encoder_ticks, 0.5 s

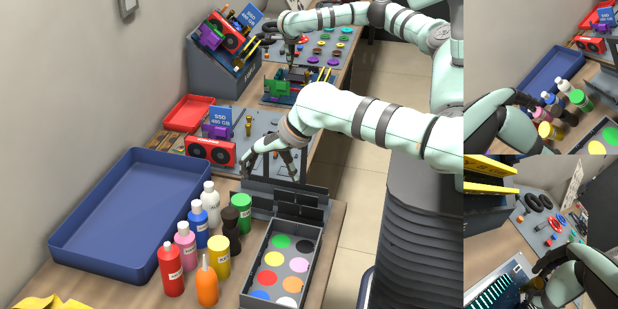R joints 80 71 -66 77 95 -118 146, 606 -463 63, -1 0 -100, 13 -99 0, 22, tips 11 22 104, 21 56 105, 5 57 105. L joints 70 128 -47 123 -90 66 -172, 425 408 233, -6 0 -100, -100 0 6, 81, tips 13 10 103, 18 -89 104, 3 -90 105. Torso joints 159. Base. Camera 215 1151 841, 30 -76 -58, -94 -34 -4
2956,2855,1298,2929,3134,706,3711,22,11,22,104,21,56,105,5,57,105,2840,3509,1517,3446,1023,2798,85,81,13,10,103,18,-89,104,3,-90,105,159,0,0,2048

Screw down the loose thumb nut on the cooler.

2794,3033,1409,3072,2998,1303,2825,23,12,22,105,21,56,105,5,56,105,2840,3508,1519,3445,1022,2801,85,81,13,10,103,18,-89,104,3,-90,105,159,0,0,2048
